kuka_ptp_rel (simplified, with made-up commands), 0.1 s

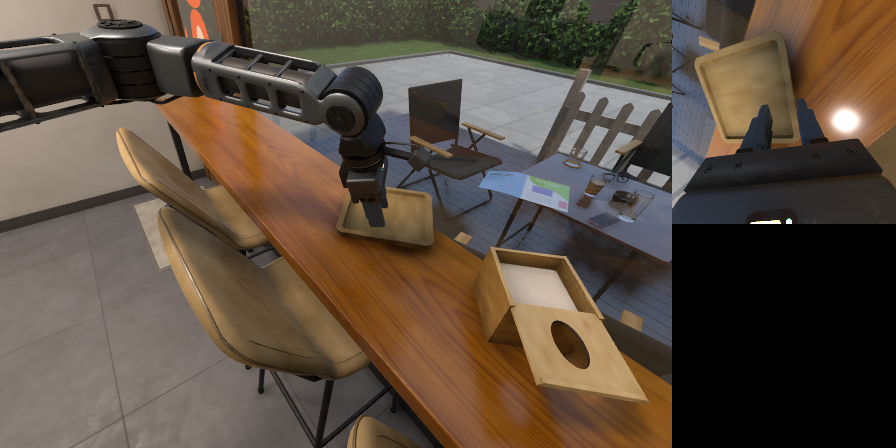R joints 19 92 93 87 104 75 -12, 663 -582 1058, 21 -27 -94, -97 7 -24, 36. Torso joints 393. Camera 187 -557 1398, 78 9 -62, 14 -99 4

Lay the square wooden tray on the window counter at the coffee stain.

PTP_REL {A1 0.26, A2 -0.12, A3 -0.07, A4 -0.58, A5 0.03, A6 -0.03, A7 0.34}
SET_torso({t1 -3.0})
